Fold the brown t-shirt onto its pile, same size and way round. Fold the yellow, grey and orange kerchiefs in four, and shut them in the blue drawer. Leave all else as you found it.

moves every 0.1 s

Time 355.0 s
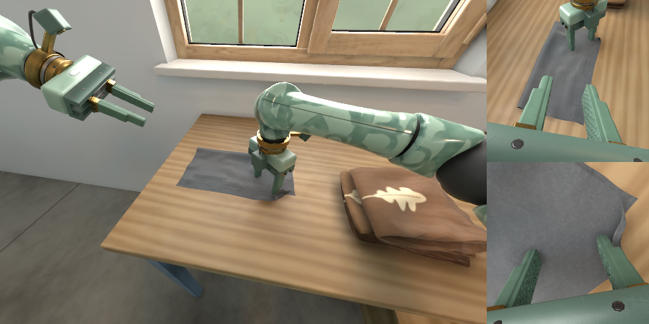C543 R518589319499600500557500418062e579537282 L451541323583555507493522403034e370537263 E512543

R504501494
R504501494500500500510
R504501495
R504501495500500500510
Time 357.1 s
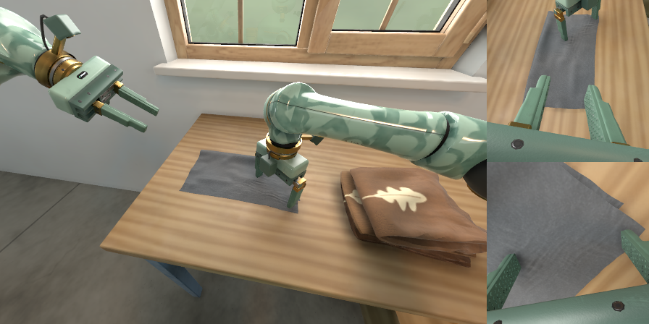C543 R522587313500600499557500418110e585535280 L452544322579562498477527406039e372536267 E512543

R500492499 L506511497508515509500e510496516
R500493500500499500494 L506511497508515509503
R500494499500496500500 L506511496508514509500
R500494498500493500490 L506512496508514508500
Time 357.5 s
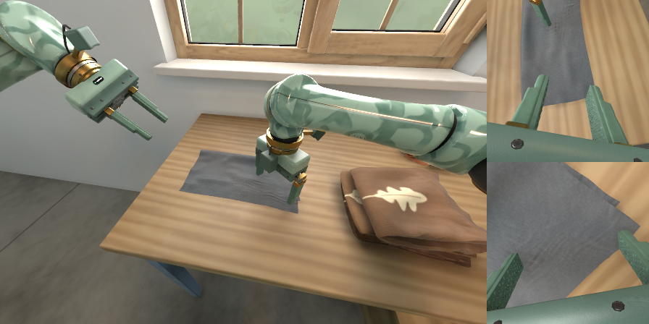C543 R522584313500600499559500419104e585533280 L454549321568572490454532417042e376535273 E512543

R501494497500491500500 L506512496507515508500
R501494496500489500493 L507513495507515509500
R501494495500489500500 L508513495508514509500
R502494494500489500493 L508513494508514508500
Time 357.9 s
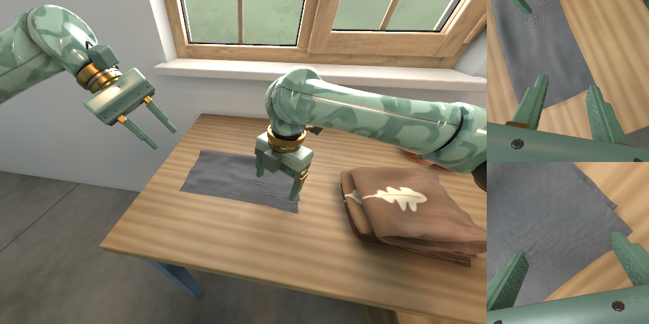C543 R522582312500600499570500429091e585533279 L457555320556581485434533433042e380534278 E512543

R502494493500489500500 L508513494507515508500
R502495492500489500494 L508514494507515509500
R502496492500489500500 L508514494508515509500
R502496492500489500493 L508514494508514508500
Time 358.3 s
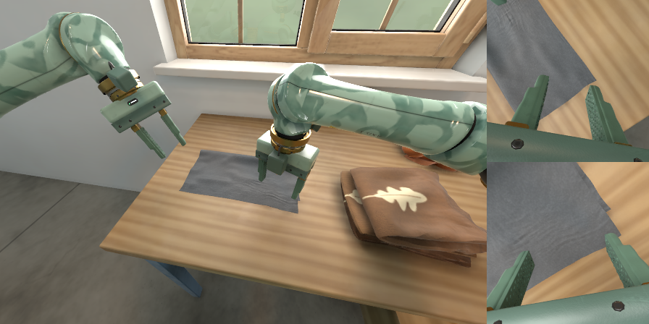C543 R523580309500600500581500441078e587533279 L460561317542589483417530453042e384532283 E512543

R502497492500489500500 L507514495507514508500
R502498492500489500493 L507514495507515509500
R502499492500489500500 L506514495508515509500
R502499492500489500492 L506514495508514508500
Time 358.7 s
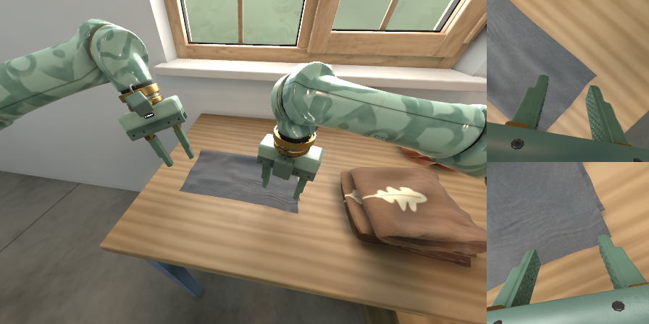C543 R524579306500600500588500453064e589534278 L463566316528595484407523472042e389531287 E512543

R502499492500490500500 L505514494508514508500
R502499493500490500493 L505514494507515509500
R502500492500490500500 L505515494507515509500
R501500492500490500495 L505515494508514508500
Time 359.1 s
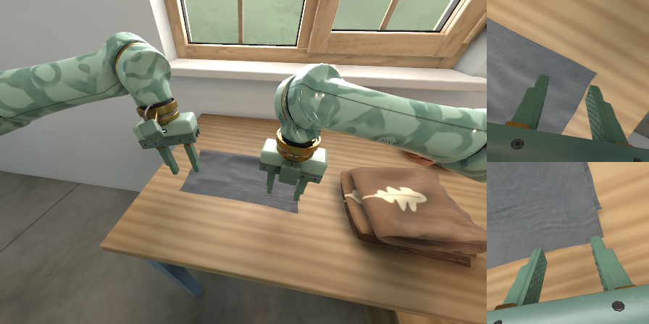C543 R525579303500600500595500469049e590535278 L466573313512599491401512498042e394529291 E512543

R501500493500490500500 L504513495507513507500
R501500494500492500500 L504511495506511507500
R501500495500494500500 L503508496504509505500
R501500496500496500500 L502506497503506503500
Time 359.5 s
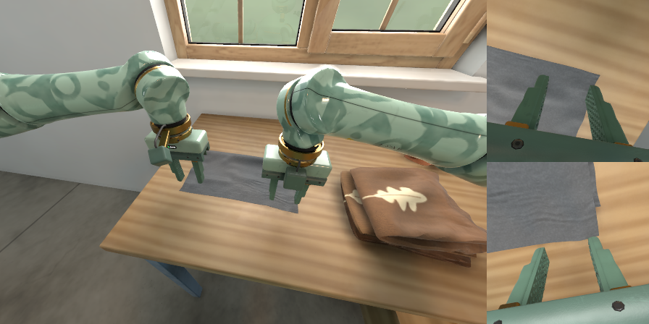C543 R525579300500600500598500480044e591536277 L467578312501600498401501515042e397528293 E512543

L500503498502503502500
R500500499500499499497
hold
hold
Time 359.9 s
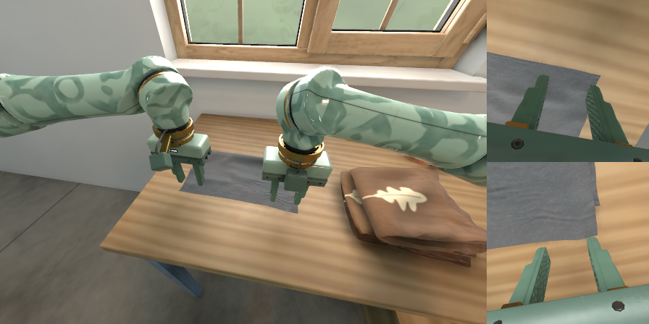C543 R525579300501600500598499482041e591536277 L467579311499600500402499518042e398528294 E512543

hold
hold
R500502500 L501502500
R500505500 L501505500
R500508501500500501500 L501509499
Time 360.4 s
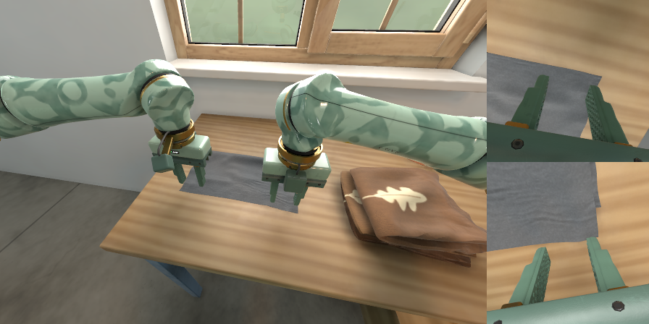C543 R525581300501600500598499482041e591537277 L468581311499600500402499518042e398528294 E512543

R499510501 L501511499500500499500
R499510502 L501511499
R499510502501501500500 L501511499
R499509501 L501509499
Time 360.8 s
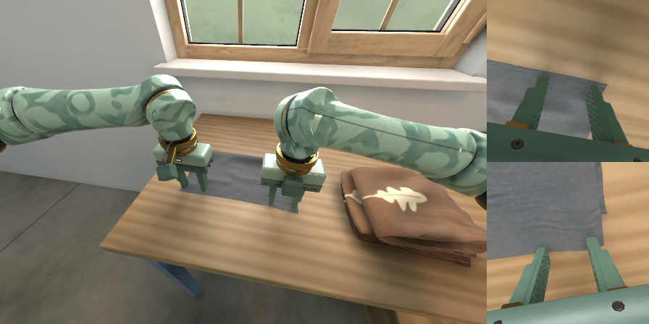C543 R525586301500600500598500482041e591541277 L468586311500600500402500518042e398531294 E512543

R500507501 L501507500
hold
hold
L500499499
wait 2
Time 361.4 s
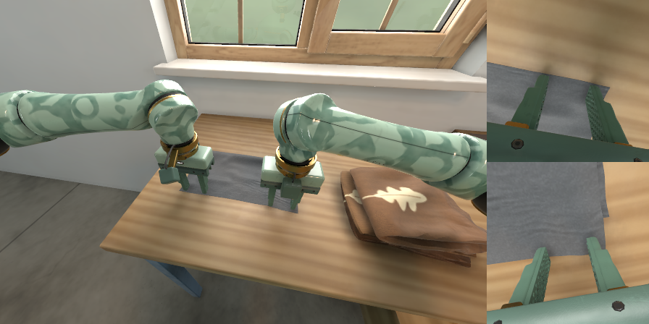C543 R525587301500600500598500482041e591542277 L468587311500600500402500518042e398532295 E512543

R499501499 L500501499
R499502499 L500502499
R500502499 L500502499
R500502499 L500502500
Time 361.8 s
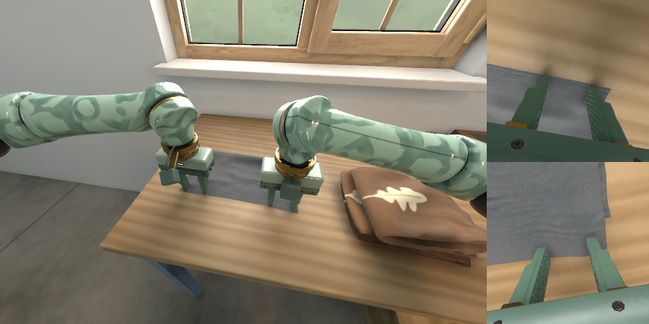C543 R525588301500600500598500482041e591543277 L468588311500600500402500518042e398532295 E512543

R500502499 L500502500
R500503500 L500503499
R500503500 L500503499
L500502499
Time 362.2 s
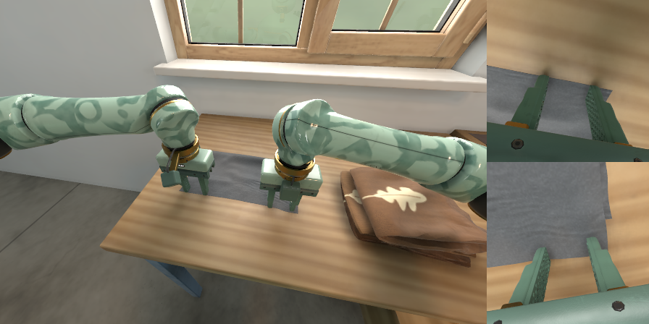C543 R525589301500600500598500482041e591544277 L468589311500600500402500518042e398533295 E512543

R500503499 L500503500
R500503500500500500496 L500503500500500500495
L501502499
R499502500500500500495 L501502499500500500490
